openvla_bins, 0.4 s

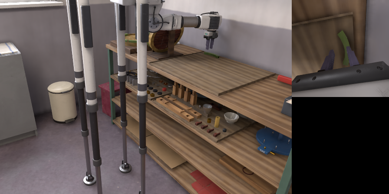R 476 -373 1852, -2 90 44, 78 -26 57, 36. Base. Camera 1365, 2 -90 -44

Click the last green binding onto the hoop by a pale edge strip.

137 131 125 129 134 130 82 128 128 128
